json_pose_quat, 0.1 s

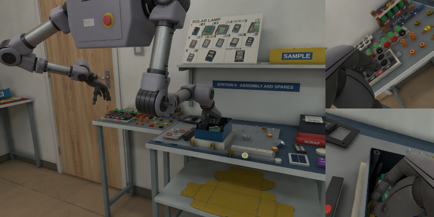R 358 -230 77, 6 28 -96, 95 -30 -3, 0, tips 16 38 125, 21 56 126, 5 44 75, -11 40 66, -27 37 59. L 275 360 178, 0 0 -100, -100 0 0, 96, tips 15 12 123, 26 -105 124, 5 -106 125, -16 -106 122, -40 -102 103. Base. Camera -743 -623 451, 84 48 -23, 49 -87 -3
{"right": {"position": [0.358, -0.230, 0.077], "rotation": [0.096, -0.799, -0.583, -0.107], "gripper": 0.000, "thumb": [0.016, 0.038, 0.125], "index": [0.021, 0.056, 0.126], "middle": [0.005, 0.044, 0.075], "ring": [-0.011, 0.040, 0.066], "little": [-0.027, 0.037, 0.059]}, "left": {"position": [0.275, 0.360, 0.178], "rotation": [0.000, 0.707, -0.707, 0.000], "gripper": 0.096, "thumb": [0.015, 0.012, 0.123], "index": [0.026, -0.105, 0.124], "middle": [0.005, -0.106, 0.125], "ring": [-0.016, -0.106, 0.122], "little": [-0.040, -0.102, 0.103]}, "base": [0.000, 0.000, 0.000]}

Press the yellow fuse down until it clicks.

{"right": {"position": [0.357, -0.230, 0.084], "thumb": [0.015, 0.036, 0.124]}}
